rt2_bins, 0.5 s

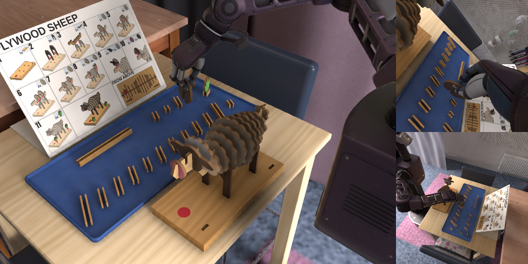R 540 -96 181, 17 -7 -98, 27 96 -3, 2, tips 13 33 104, 17 48 103, 3 47 102, -8 34 55, -18 33 50. Base. Camera -8 492 712, 50 -57 -65, -75 -66 0

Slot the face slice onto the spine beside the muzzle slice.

0 71 189 169 125 128 153 255 128 128 128 128 128 128 128 128 128 128 128 128 128 128 128 128 128 128
